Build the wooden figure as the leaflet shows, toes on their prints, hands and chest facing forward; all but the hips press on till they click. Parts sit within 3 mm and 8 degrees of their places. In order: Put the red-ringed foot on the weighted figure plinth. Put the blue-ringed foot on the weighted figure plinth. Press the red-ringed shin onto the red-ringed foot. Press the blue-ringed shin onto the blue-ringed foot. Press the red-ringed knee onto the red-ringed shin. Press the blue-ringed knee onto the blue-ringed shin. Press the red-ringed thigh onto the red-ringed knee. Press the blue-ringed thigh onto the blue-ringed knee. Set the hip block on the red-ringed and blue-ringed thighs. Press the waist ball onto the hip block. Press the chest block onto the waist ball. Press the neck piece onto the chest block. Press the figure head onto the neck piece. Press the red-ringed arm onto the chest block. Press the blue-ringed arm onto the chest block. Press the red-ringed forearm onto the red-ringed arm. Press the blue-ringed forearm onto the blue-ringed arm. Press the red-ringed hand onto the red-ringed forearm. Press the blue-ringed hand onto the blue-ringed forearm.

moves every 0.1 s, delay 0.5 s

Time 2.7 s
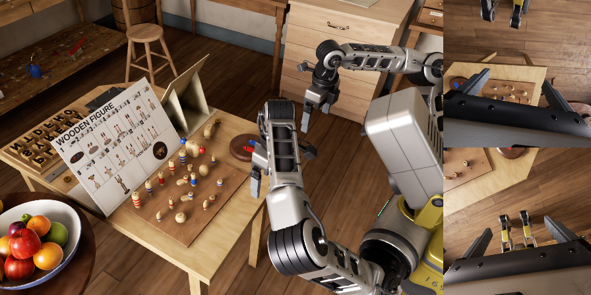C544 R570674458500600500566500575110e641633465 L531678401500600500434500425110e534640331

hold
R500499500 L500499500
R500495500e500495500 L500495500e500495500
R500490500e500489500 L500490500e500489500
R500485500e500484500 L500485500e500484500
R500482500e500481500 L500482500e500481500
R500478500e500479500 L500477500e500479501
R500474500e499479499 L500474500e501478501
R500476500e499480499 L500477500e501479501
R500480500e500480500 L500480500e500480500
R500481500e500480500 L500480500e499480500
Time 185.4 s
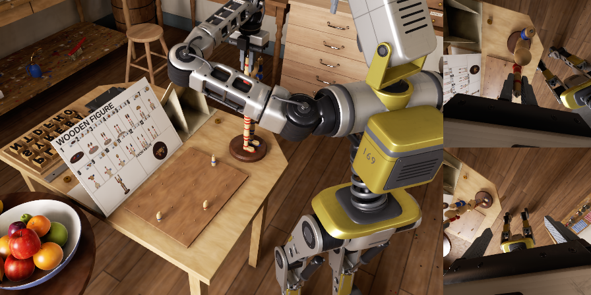C544 R598615519500600500596500527110e661575486 L521654498500600500585500448016e479618442

hold
L500488500
L500475500
L501467500e506483501
L499466499e508476497
L493477495e503481490
L486492489e496493483
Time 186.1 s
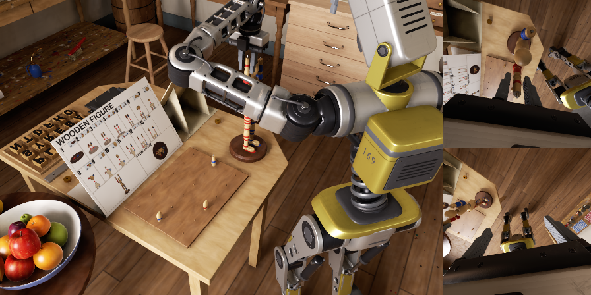C544 R598615519500600500596500527110e661575486 L521654498500600500585500448027e479617442

L476511482e488508474
L469526478
L468536478
L472541481
L477546485
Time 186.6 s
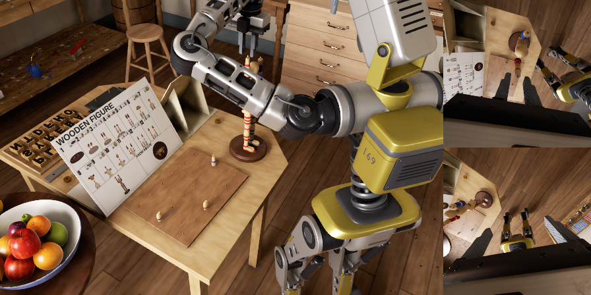C544 R598615519500600500596500527110e661574486 L518640496500600500585500448027e480609438

L482549489
L486551493
L489552495
L492553497
L494553499
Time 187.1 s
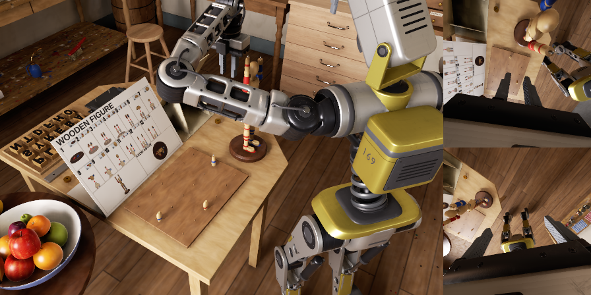C544 R598615519500600500596500527110e661575486 L503657486500600500585500448027e473622422

L495553500
L495554501
L496554501e501505507
L497553501e499506511
L496552502
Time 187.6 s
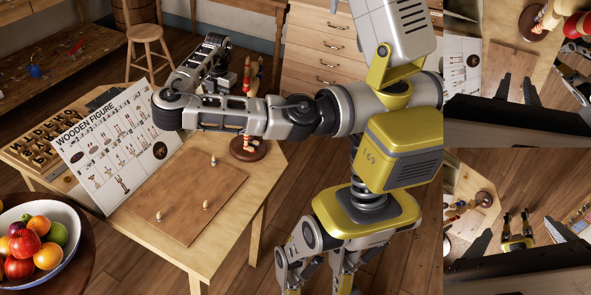C544 R598615519500600500596500527110e661575486 L497686482500600500585500448027e471632415

L497551501
L498541500
L499529500
L500515500
hold
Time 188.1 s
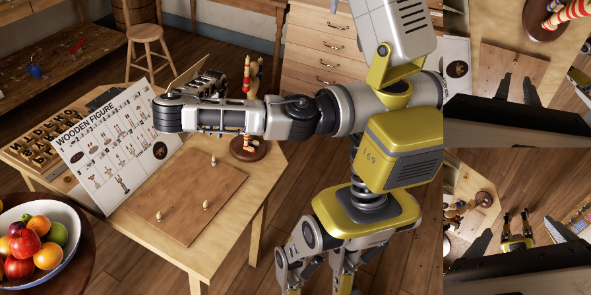C544 R598615519500600500596500527110e661575486 L495716483500600500585500447027e471637420

hold
hold
hold
L499510501
L499520501
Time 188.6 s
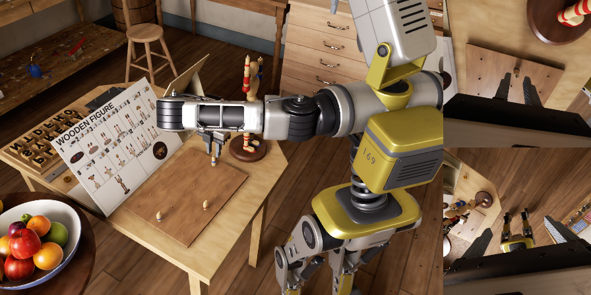C544 R598615519500600500596500527110e661575486 L494732483500600500585500447027e472641424

L499524500
L500522500
L500518500e502504509
L500514500
L500507501
hold
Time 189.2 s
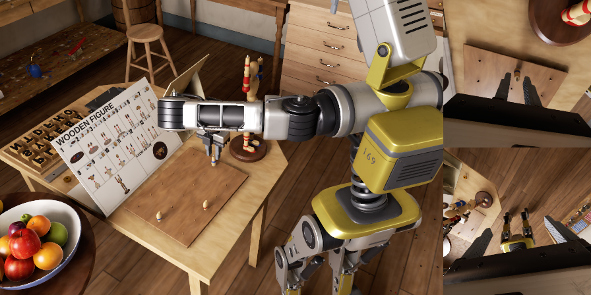C544 R598615519500600500596500527110e661575486 L494738483500600500585500447027e472643427

hold
hold
hold
L500500500500500500473
hold
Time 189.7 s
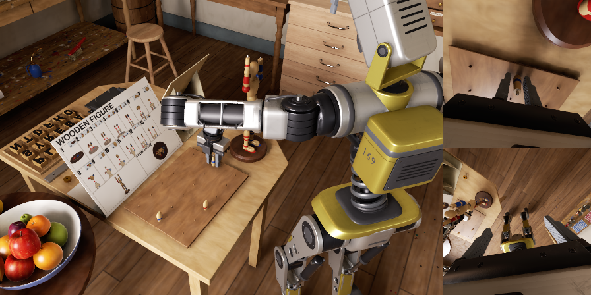C544 R598615519500600500596500527110e661575486 L494745483500600500585500447027e473645431

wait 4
L500488500
L499475501
L498462505
L497453511
L496450515
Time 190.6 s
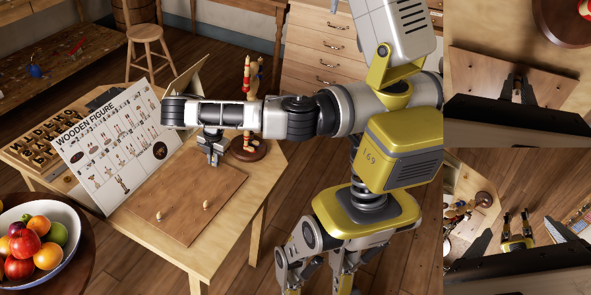C544 R598615519500600500596500527110e661575486 L494745483500600500585500447016e473645431

L495451517
L495451519e501485504
L495450520e502482508
L495450520
L495451519
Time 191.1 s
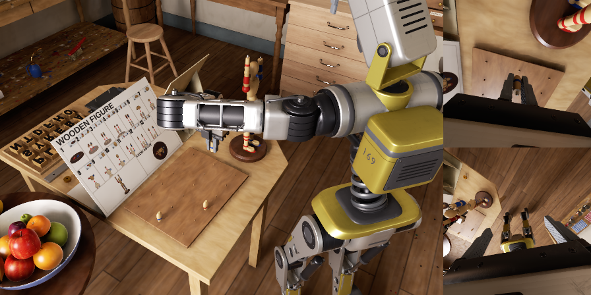C544 R598615519500600500596500527110e661575486 L492724487500600500585500448016e472639425

L497451520
L499451519
L505451519
L510452519
L517454518
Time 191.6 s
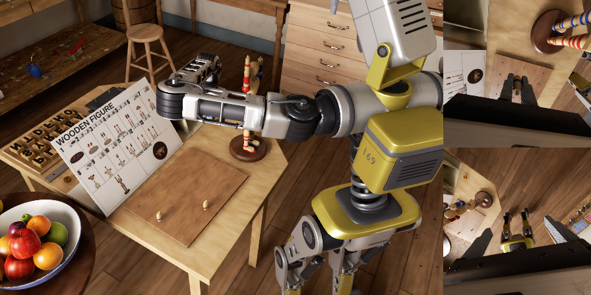C544 R598615519500600500596500527110e661575486 L489696498500600500585500448016e472631428

L524457516e512478521
L531461515
L537465513
L542470511
L546474509
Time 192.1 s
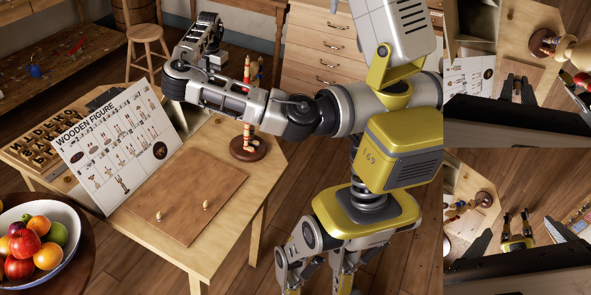C544 R598615519500600500596500527110e661575486 L495667509500600500585500448016e476622438

L548479507
L547484505e520484519
L539489503e517487514
L528492502
L514496501
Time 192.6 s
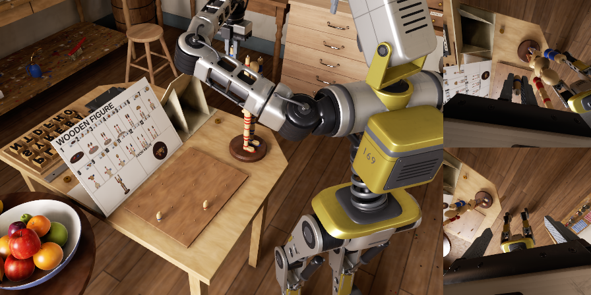C544 R598615519500600500596500527110e661575486 L514651515500600500585500448016e485611451

L504499500
hold
hold
hold
hold
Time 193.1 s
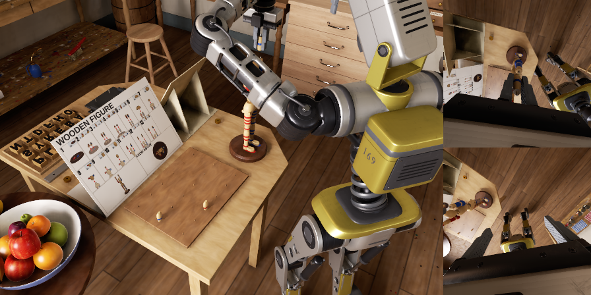C544 R598615519500600500596500527110e661575486 L533645517500600500585500448016e493605458

hold
L500509500
L500517500
L500518500
L500513500
L501507500
L501503500
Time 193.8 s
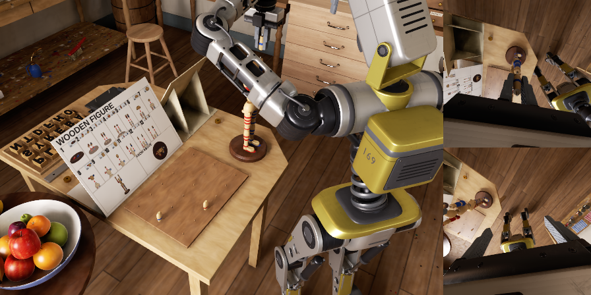C544 R598615519500600500596500527110e661575486 L533646517500600500585500448016e493606458

hold
hold
hold
L500503500
L500507500
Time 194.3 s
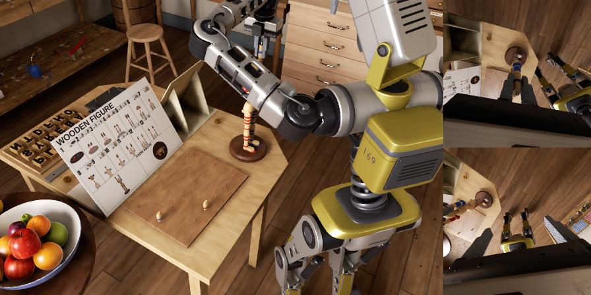C544 R598615519500600500596500527110e661575486 L533653517500600500585500448016e492609458

L500510500
L499512499
L498512499
hold
hold
hold
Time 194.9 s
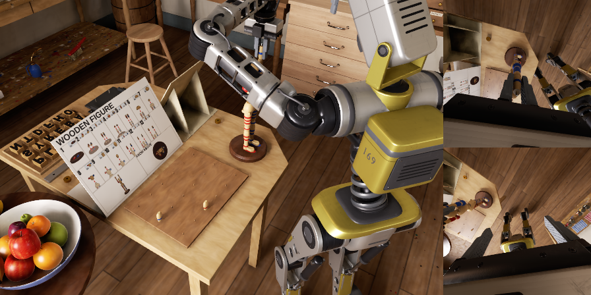C544 R599615519500600500596500527110e661575486 L533654517500600501585500448016e491609458

L499506500
L498503500
L498500500
L499498499
L500497500
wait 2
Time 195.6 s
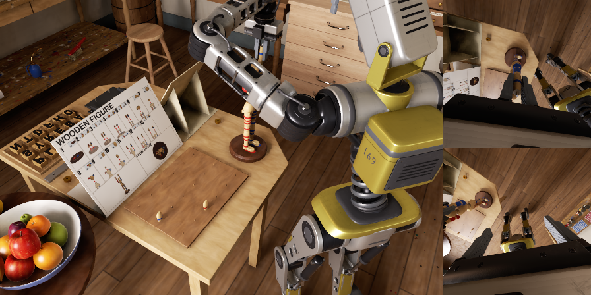C544 R599615519500600500596500527110e661575486 L533654517500600501585500448016e491610458

hold
hold
L500501500
L500502500500500500511
L500502500
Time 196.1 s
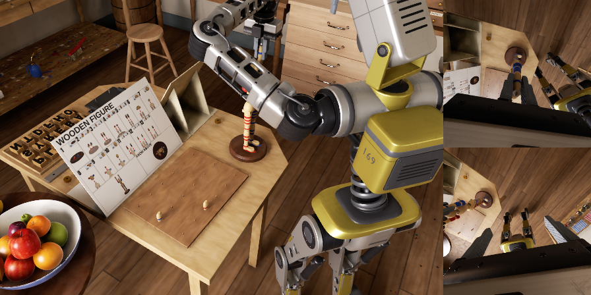C544 R598615519500600500596500527110e661575486 L533654517500600500585500448016e491609459

hold
hold
hold
hold
hold
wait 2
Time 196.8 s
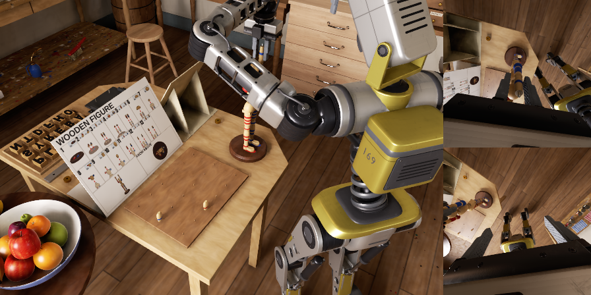C544 R598615519500600500596500527110e661575486 L533654517500600500585500448027e491610459

hold
hold
L500488500
L500476500
L501468500
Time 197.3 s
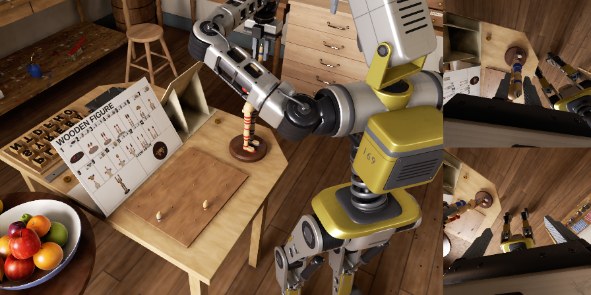C544 R598615519500600500596500527110e661575486 L533654517500600500585500448027e491610459

L500466498e508484498
L494472491e501487491
L488482482500501500500e491494484
L480487470e482498473
L474490461500501500496e478497462
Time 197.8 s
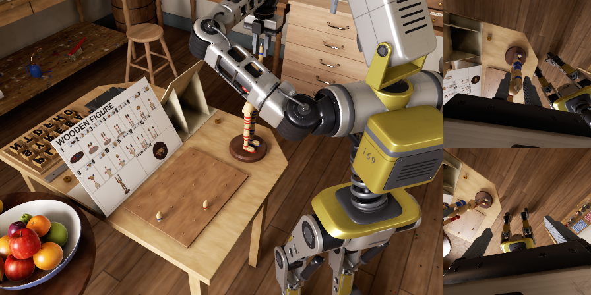C544 R598615519500600500596500527110e661575486 L533648517500600500585500448027e493606459

L472497456e476502457
L473506456
L475518459
L478529462499501500500
L481536465
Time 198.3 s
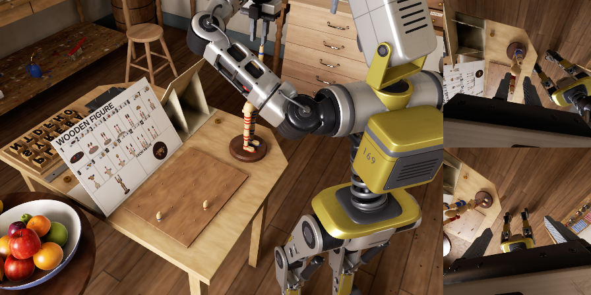C544 R598615519500600500596500527110e661575486 L526636507500600500585500447027e487602446

L483539468
L484541470499501500500
L486542472
L487544474
L487545475
